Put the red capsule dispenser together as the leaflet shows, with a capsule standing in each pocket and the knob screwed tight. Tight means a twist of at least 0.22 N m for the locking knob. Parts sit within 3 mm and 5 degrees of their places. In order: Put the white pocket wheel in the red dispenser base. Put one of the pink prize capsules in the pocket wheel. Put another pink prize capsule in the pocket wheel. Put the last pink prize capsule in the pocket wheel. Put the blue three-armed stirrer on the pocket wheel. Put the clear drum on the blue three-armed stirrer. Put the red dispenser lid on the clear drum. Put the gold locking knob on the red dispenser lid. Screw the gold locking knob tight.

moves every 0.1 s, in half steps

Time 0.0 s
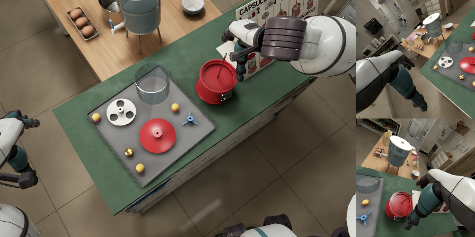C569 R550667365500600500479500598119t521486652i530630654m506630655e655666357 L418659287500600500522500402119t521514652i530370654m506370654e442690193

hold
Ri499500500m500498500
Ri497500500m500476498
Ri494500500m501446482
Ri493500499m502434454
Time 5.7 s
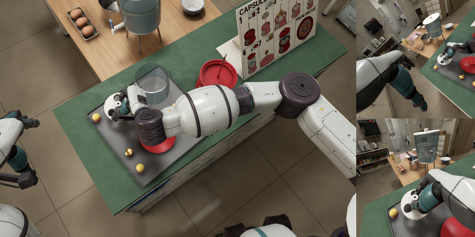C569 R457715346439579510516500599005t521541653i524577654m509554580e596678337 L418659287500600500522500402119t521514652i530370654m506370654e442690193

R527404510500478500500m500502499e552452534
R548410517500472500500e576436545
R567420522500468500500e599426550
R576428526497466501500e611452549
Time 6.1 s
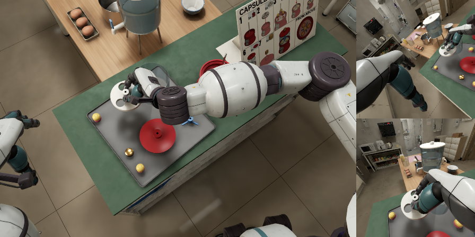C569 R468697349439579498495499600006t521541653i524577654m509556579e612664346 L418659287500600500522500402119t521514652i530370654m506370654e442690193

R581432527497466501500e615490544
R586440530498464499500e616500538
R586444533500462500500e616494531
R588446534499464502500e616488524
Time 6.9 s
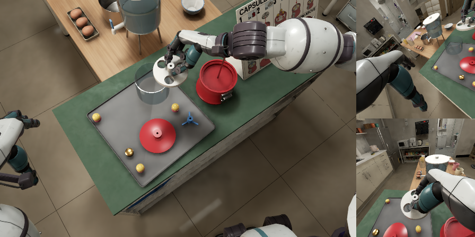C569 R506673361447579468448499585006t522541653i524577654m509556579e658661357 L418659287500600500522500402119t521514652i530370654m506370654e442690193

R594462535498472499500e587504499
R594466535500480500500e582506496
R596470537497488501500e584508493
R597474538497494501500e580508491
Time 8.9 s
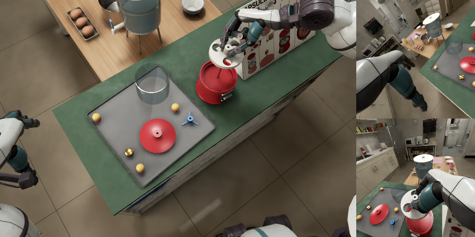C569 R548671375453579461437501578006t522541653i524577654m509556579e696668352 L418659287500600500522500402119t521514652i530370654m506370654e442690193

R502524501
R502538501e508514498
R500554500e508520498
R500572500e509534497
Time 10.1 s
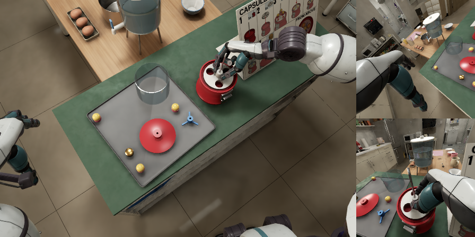C569 R548708375453579461438501578006t522541653i524577654m509556579e701686349 L418659287500600500522500402119t521514652i530370654m506370654e442690193

R500512500
R500508500
R500504500
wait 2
Rt500505499i500495499
R500500500t500499500i500499500
Ri500501500
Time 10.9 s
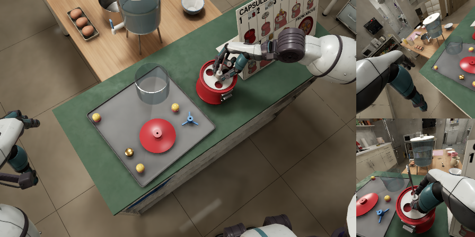C569 R548709375452579461438501578007t522540653i524578654m509556579e701687349 L418659287500600500522500402119t521514652i530370654m506370654e442690193

R500498500t500499500
Ri500501500
R500494500t500499500i500501500
R500480500t500495500i499505500m500500501
R500462500t500489500i499509500m500499506
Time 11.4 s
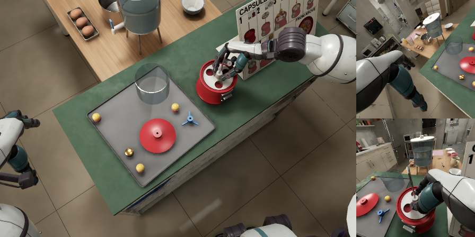C569 R548707375452579461438501578011t522537653i523581654m509556579e701686349 L418659287500600500522500402119t521514652i530370654m506370654e442690193

R500440500t499487500i498512500m500498509
R500422500500502500500t500490500i499509500m500498509e496456507
R500406500497504501500t500494500m500500507e496448507
R495398497499504502500i500501500m500500505e490446508
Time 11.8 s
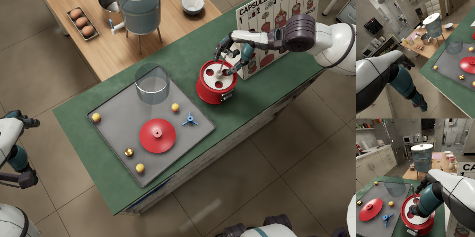C569 R548691375451579462439501579028t522525653i522593654m509554590e700678351 L418659287500600500522500402119t521514652i530370654m506370654e442690193

R475410484500504500500
R449430469500504500500
R423462457499506502500
R410490451499506502500e431478517
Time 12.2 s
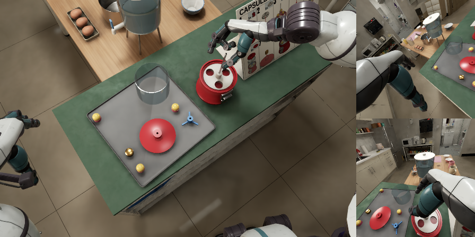C569 R538676369449578463442501581030t522523653i522593654m509554593e690669354 L418659287500600500522500402119t521514652i530370654m506370654e442690193

R407508448499506502500
R408518451501506503500
R405524455501506503500
R406530457499506502500e412502507
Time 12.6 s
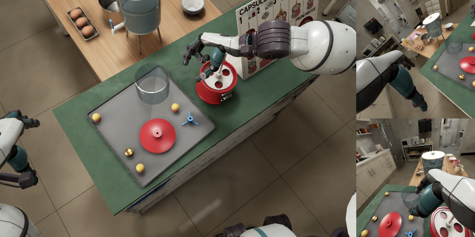C569 R517679359447577465445501584030t522523653i522593654m509554593e672668357 L418659287500600499522500402119t521514652i530370654m506370654e442690193

R407534460499506502500e414504503
R406536465501508503500e412512499
R405540466501508503500e411518497
R404542471501506503500e409520493
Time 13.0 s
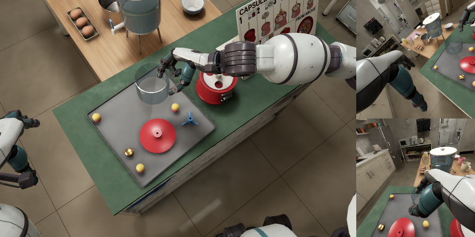C569 R497686351445576467449501586030t522523653i522593654m509554593e653669357 L418659287500600500522500402119t521514652i530370654m506370654e442690193

R407546475501506503500e410526488
R406546479501508503500e410526484
R407550482501508503500e412524481
R407552482501506503500
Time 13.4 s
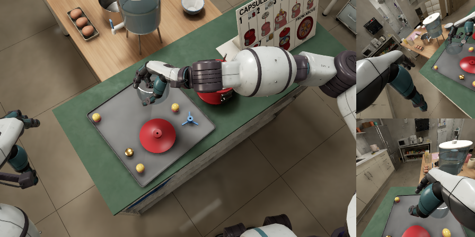C569 R476696346442576469453501588030t522523653i522593654m509554593e633674354 L418659287500600499522500402119t521514652i530370654m506370654e442690193

R407554484501506503500e412510473
R408556490501506503500e418492472
R411556494501506503500e418504468
R412558495501506503500e417526462
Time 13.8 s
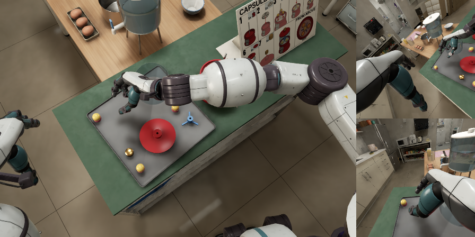C569 R456708344441575470456501590030t522523653i522593654m509554593e614676347 L418659287500600499522500402119t521514652i530370654m506370654e442690193

R420558495501506503500e424536459
R430558497e433534460
R451552499502504501500e453528469
R473542501
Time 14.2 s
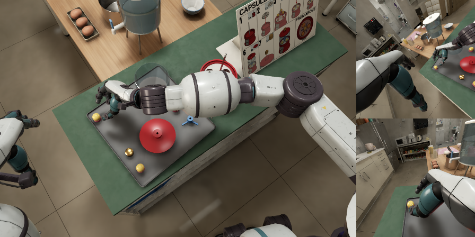C569 R440720342440575471458501591030t522523653i522593654m509554593e600682339 L418659287500600500522500402119t521514652i530370654m506370654e442690193

R491524503
hold
hold
hold
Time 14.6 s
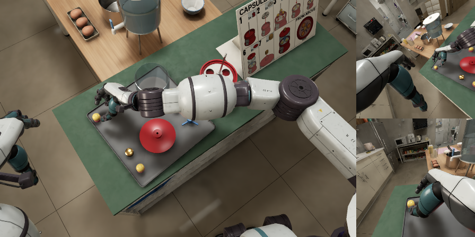C569 R439723343439574472459500591030t522523653i522593654m509554593e599684338 L418659287500600500522500402119t521514652i530370654m506370654e442690193

R489514495502500501500t500503500i500499500
R478528490t500506500i500495500
R476532489t500509500i501492500
R481526492t500511500i501490500
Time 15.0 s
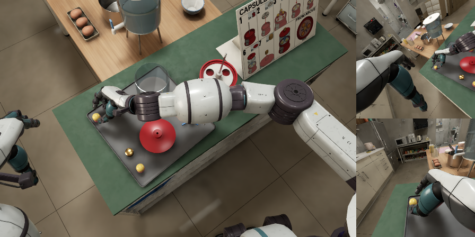C569 R436728341439574473459500591022t522529653i522588655m509554593e595687335 L418659287500600500522500402119t521514652i530370654m506370654e442690193

R491518496t500504500i501490500
R497510498t499504500i500496500
R498504499t499503500i500496500e498496499
Rt500503499
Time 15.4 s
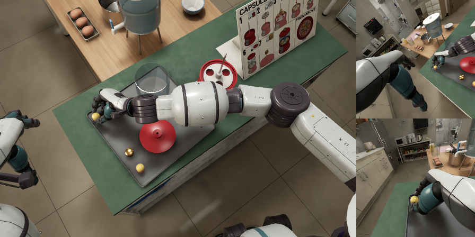C569 R434730341439574473459499591011t521536654i523580655m509554593e594688334 L418659287500600500522500402119t521514652i530370654m506370654e442690193

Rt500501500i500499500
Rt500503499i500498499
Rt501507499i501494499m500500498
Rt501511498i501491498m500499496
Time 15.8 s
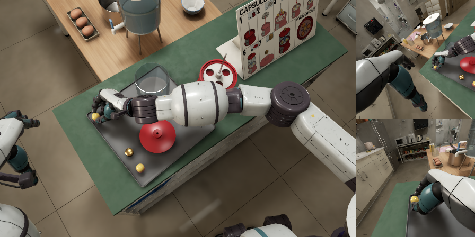C569 R434730341439574473459499591009t521537653i523579655m509554592e594688334 L418659287500600500522500402119t521514652i530370654m506370654e442690193

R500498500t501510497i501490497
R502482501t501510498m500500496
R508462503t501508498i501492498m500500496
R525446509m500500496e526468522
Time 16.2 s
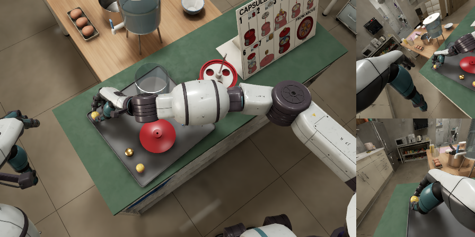C569 R435726341439574473459499591004t522540653i524575654m509553587e594686335 L418659287500600500522500402119t521514652i530370654m506370654e442690193

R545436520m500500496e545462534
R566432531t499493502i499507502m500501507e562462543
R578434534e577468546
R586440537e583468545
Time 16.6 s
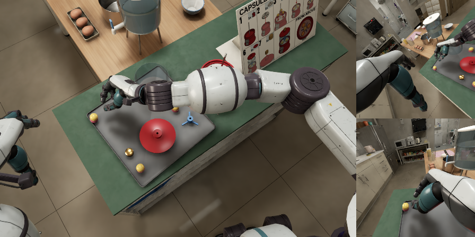C569 R448712346438574474459499591005t522540653i524577654m509554590e607679344 L418659287500600500522500402119t521514652i530370654m506370654e442690193

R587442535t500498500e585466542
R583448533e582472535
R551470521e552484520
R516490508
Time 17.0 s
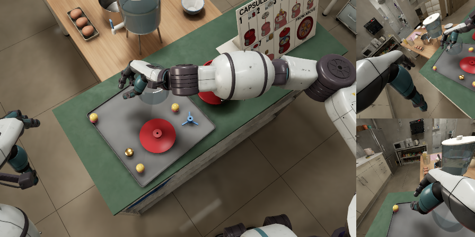C569 R464702353438574474459499591008t521538653i523578655m509554592e623673351 L419658287500600500522500402119t521514652i530370654m506370654e442690193

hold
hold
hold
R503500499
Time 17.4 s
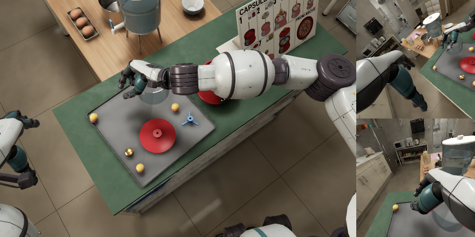C569 R463702353439574473459499591008t521538653i523578655m509554592e623673351 L418659287500600500522500402119t521514652i530370654m506370654e442690193

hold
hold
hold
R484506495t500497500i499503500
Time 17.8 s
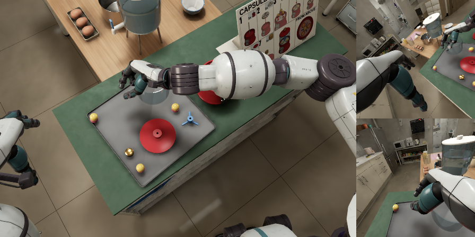C569 R463702353439574473459499591008t521538653i523578655m509554592e623673351 L418659287500600500522500402119t521514652i530370654m506370654e442690193

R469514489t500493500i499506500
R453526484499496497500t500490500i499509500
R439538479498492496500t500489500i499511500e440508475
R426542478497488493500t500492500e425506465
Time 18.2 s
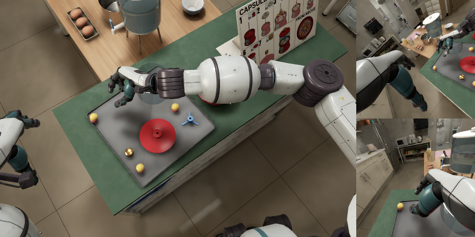C569 R452709349442575469455502589025t521527653i522589655m509554592e613675347 L418659287500600500522500402119t521514652i530370654m506370654e442690193

R421544474496486492500e418508458
R426546475497490493500
R439544479499496497500
R463540487
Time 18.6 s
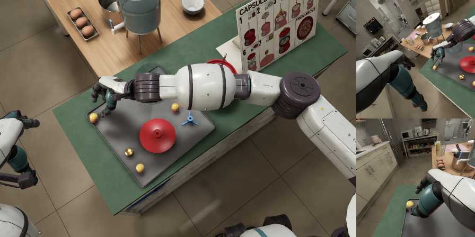C569 R438719344448577463449506586029t521524653i522592655m509554592e597678337 L418659287500600500522500402119t521514652i530370654m506370654e442690193

R486536496502500501500
R497522501
hold
hold
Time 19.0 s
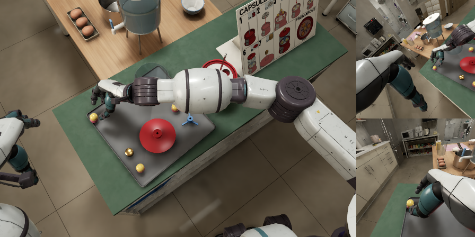C569 R437722344447577464449505586029t521524653i522592655m509554592e595682336 L418659287500600500522500402119t521514652i530370654m506370654e442690193

hold
R490514489503500499500
R482528481504502501500e483506486
R479532481
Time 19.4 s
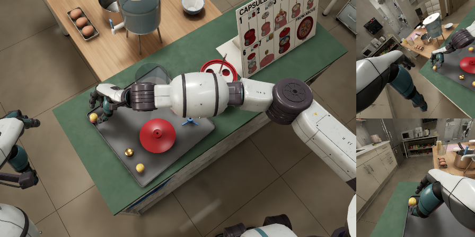C569 R434726341447578466449504586029t521524653i522592655m509554592e593683334 L418659287500600500522500402119t521514652i530370654m506370654e442690193

R482528491
R489520495
R495512497
hold
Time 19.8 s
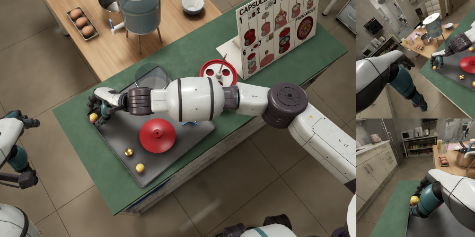C569 R432730340447578466450504586029t521524653i522592655m509554592e590685332 L418659287500600500522500402119t521514652i530370654m506370654e442690193

hold
R500500500
hold
Rt500503500i500498500
Rt500506500i500494500
Rt500509500i501491500
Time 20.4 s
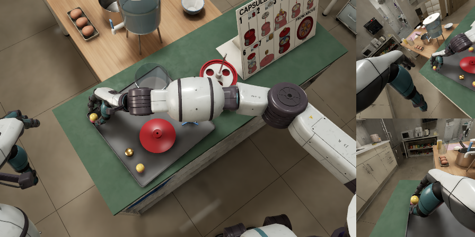C569 R432730340447578466450503586023t521528653i522588655m509554592e590685332 L418659287500600500522500402119t521514652i530370654m506370654e442690193

Rt500511500i501490500
Rt500501500i500498500
Rt501504499i501494499m500500498
Rt500501500i500497500m500500501
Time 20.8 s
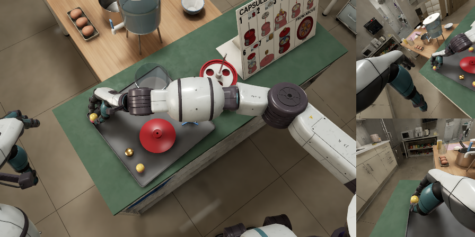C569 R432730340447578466450503586012t522535653i523580654m509554591e590685332 L418659287500600500522500402119t521514652i530370654m506370654e442690193

Rt500503500i500496500
Rt500503500i500501500
Rt500501499i500497499m500500499
Rt500505499i501493498m500500496
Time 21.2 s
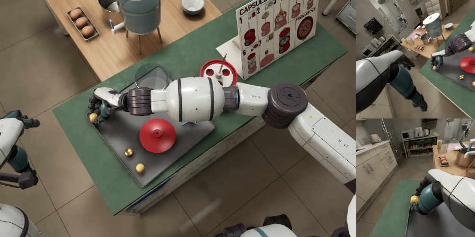C569 R432730340447578466450503586011t522536653i523579655m509554592e590685332 L418659287500600500522500402119t521514652i530370654m506370654e442690193

Rt501508498i502489497
Ri501491498m500500496
Rt501509498m500500496
Rm500500496
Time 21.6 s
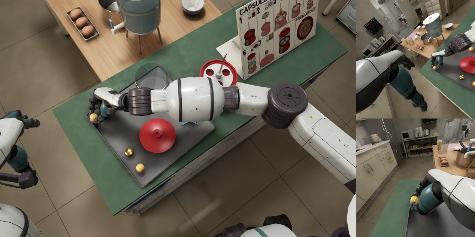C569 R432730340447578466450503586009t522536653i523577654m509554587e590685332 L418659287500600500522500402119t521514652i530370654m506370654e442690193

Rt501510498i501491498m500500496
Rm500500496
R500498500
R500482500t501509498m500500496
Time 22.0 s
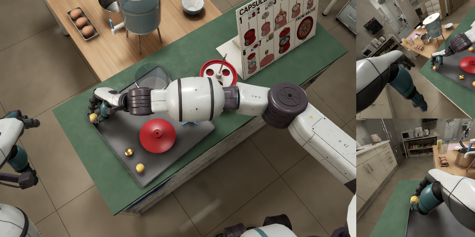C569 R432730340447578466450503586009t522537653i523578655m509555582e590685332 L418659287500600500522500402119t521514652i530370654m506370654e442690193

R503462502t500508498i501492498
R514438507t500507498m500501497e518464517
R531424515i501493498e532452528
R551418524t501506499
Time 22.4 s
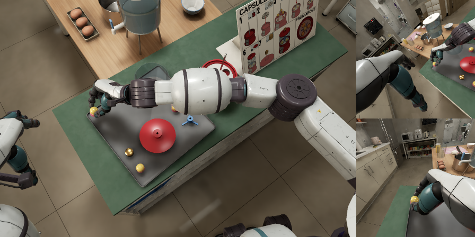C569 R437716342447578466450503587010t521537653i523578655m509556579e593678335 L418659287500600500522500402119t521514652i530370654m506370654e442690193

R567424532i501494498
R577430539i501493498e573464546
R582438542t501508498e583446545
R588444541t501509498e590436542
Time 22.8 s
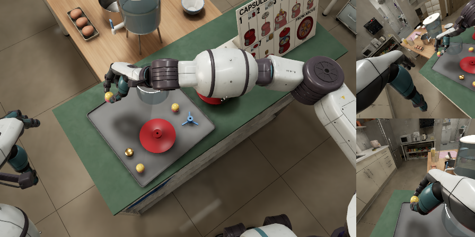C569 R454701350446577467450503587010t521536653i523577654m509556579e609669345 L418659287500600500522500402119t521514652i530370654m506370654e442690193

R591446540e593448537
R592450542i501492498e589468532
R593454540e594478528
R596456539e592480524
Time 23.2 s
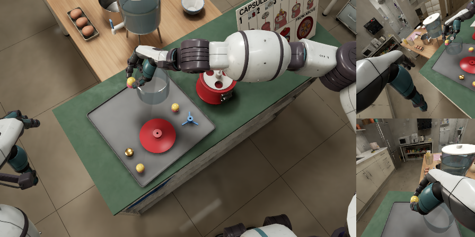C569 R474690359446577467450503587010t521537653i523578655m509556579e629660352 L418659287500600500522500402119t521514652i530370654m506370654e442690193

R597456538e592478520
R596456537502498497500
R597458535504496493500
R598458533505496489500t502507498i501493498
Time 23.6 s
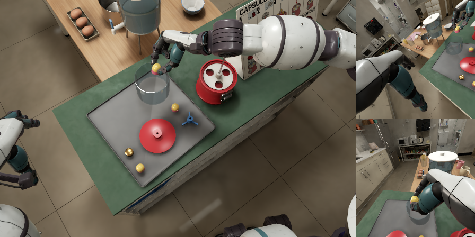C569 R495681366449580468449502586010t521537653i523578655m509556579e649656356 L418659287500600500522500402119t521514652i530370654m506370654e442690193

R599458532506496487500
R598460529509496487500
R599462527509496487500t501508498i501492498
R602464527509496487500t501510498i501491498
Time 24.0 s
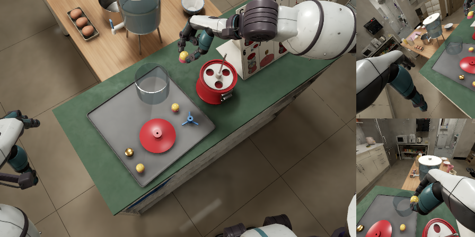C569 R517672372456586473448501585010t522536653i523577655m509556579e665650356 L418659287500600500522500402119t521514652i530370654m506370654e442690193

R603468525509498487500e576472490
R604470523508498488500e580478488
R606474524505498492500e586488485
R607488523t500507498i501492498e590502483
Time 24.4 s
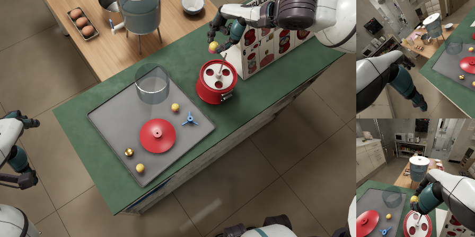C569 R540666377462590477447499585009t522537653i523578655m509556579e683646353 L418659287500600500522500402119t521514652i530370654m506370654e442690193

R606504522499498497500t500506499i501493498e593510479
R582542518t500505499i501494498
R552574512
R523602505i501495499m500500501
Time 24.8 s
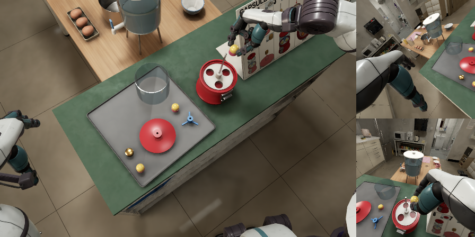C569 R555677380463590477447500585010t522536653i524578654m509556579e700653350 L419659287500600500522500402119t521514652i530370654m506370654e442690193

R506610502t501507498i501494498e517548499
R500604500t501508498i501492498
R501592498m500500499
R501574498t501509498i501491498
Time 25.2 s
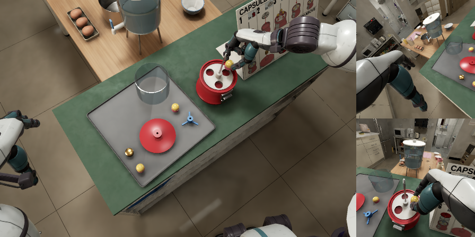C569 R556699380463590476446500584010t522537653i523578655m509556579e703663350 L418659287500600500522500402119t521514652i530370654m506370654e442690193

R500548500t501510498i501490498
R500524500
Rt501509498i501491498
Rt501506498i501493498
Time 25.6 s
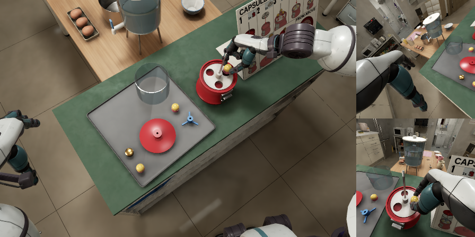C569 R556704380463590477446500584009t522537653i523578655m509555578e703667350 L418659287500600500522500402119t521514652i530370654m506370654e442690193

Rt501504499i501495499m500500501
R500500500t500503499i500497499m500500502
R500506500501500503500t500503499i500498499m500499504e504498498
R498510499499500504500m500499505
R500510500t501504499i501496499
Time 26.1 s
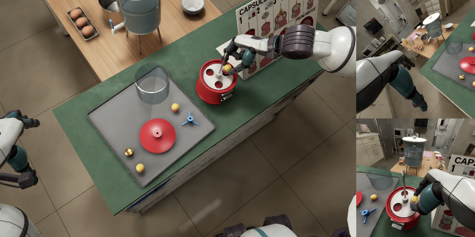C569 R555704380462589477447499584010t522536653i523578655m509554582e704667349 L418659287500600500522500402119t521514652i530370654m506370654e442690193

R500510500t501507499i501492498m500500501
R500508500t501510498i501490497m500501498
R498508499m500500497
R500510500m500500497
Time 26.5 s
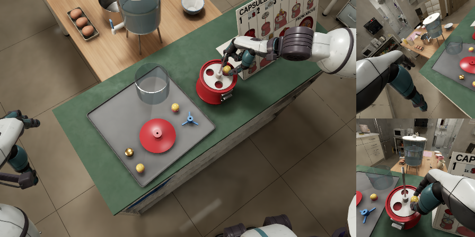C569 R555706380461589476447499584009t522537653i523577654m509555582e704669349 L418659287500600500522500402119t521514652i530370654m506370654e442690193

R500512500m500501497
R500512500
R500510500
R500508500
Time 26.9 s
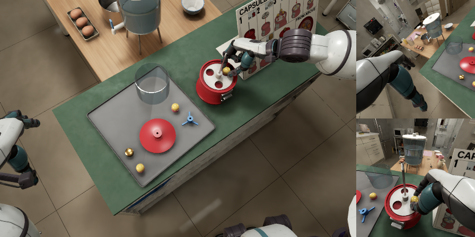C569 R555709380461589476446499584010t522537653i523577654m509556579e704670349 L418659287500600500522500402119t521514652i530370654m506370654e442690193

hold
R500502500
hold
hold
Rt500505499i500495499
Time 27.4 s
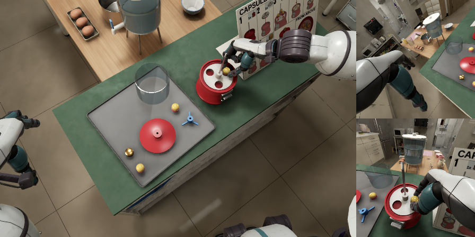C569 R555709380461589476447499584010t522537653i523577654m509556579e704670349 L418659287500600500522500402119t521514652i530370654m506370654e442690193

R500500500t499500500i500499500
R500498500t500499500i500501500
Rt500499500
R500498500t500499500i500501500
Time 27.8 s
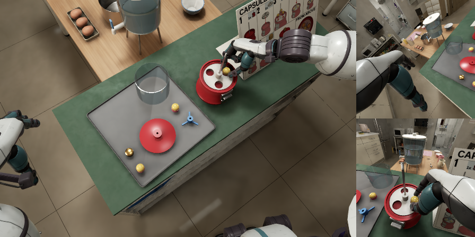C569 R555709380462589476447499584012t522535653i523579655m509556579e704670349 L418659287500600500522500402119t521514652i530370654m506370654e442690193

R500494500t500499500i500501500
R500480500501496498500t500495500i499505500m500500501
R497464501502492497500t500492500i499509500m500499506
R494440498505488492500t500490500i499511500m500498509e484458506
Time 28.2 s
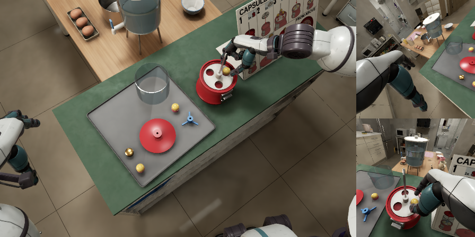C569 R555703380464590476443499582021t521529653i522586655m509555583e703668350 L418659287500600500522500402119t521514652i530370654m506370654e442690193

R491422496510482488500i499508500m499498509e477438506
R479408488513476484500m499500507
R467410478514472483500
R453432466515472484500m500501503
